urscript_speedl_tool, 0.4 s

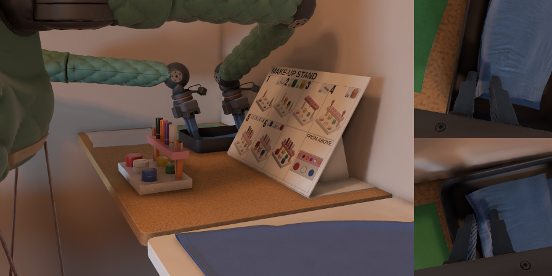R 128 327 1571, 28 96 -2, 41 -14 -90, 18. L -40 327 1495, 29 96 -2, 41 -14 -90, 18. Base. Camera 354, 0 22 98, 100 0 0

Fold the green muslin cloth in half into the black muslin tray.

speedl(in_tool([0.007, 0.006, -0.103, 0.11, -0.01, 0.03]), a=5) # right
rq_move(190) # right
speedl(in_tool([0.004, 0.002, -0.104, 0.10, -0.01, 0.03]), a=5) # left
rq_move(190) # left
set_base([0.000, 0.000, 0.000])
